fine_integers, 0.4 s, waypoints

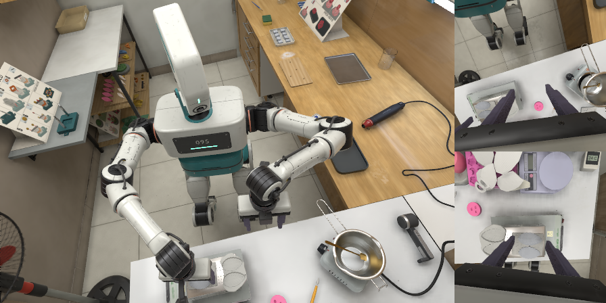R 572 -41 149, 0 0 -100, -4 -100 0, 83. L 452 179 237, 0 0 -100, 1 100 0, 82. Base. Camera 726 143 990, -60 -6 -80, 5 99 -12
57209,-4094,14898,-31394,687,35,8323,45230,17949,23663,-215,-31378,-26,8228,0,0,0

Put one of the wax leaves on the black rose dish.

57280,-4110,14554,-31393,695,8,8323,45233,17947,23652,-215,-31371,-14,8228,-6,-2,2
